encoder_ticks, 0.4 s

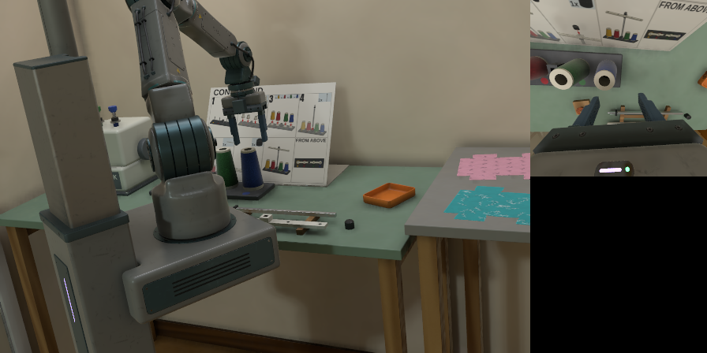R joints -72 38 -36 98 22 56 -11, 426 364 168, -1 -8 -100, 62 -78 6, 70. Torso joints 483. Base. Camera -426 -1098 595, 49 82 -30, 83 -55 -13
1230,2483,1634,3158,2302,2681,1926,70,483,0,0,2048

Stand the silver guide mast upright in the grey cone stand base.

1206,2391,1615,3263,2079,2736,1738,30,483,0,0,2048
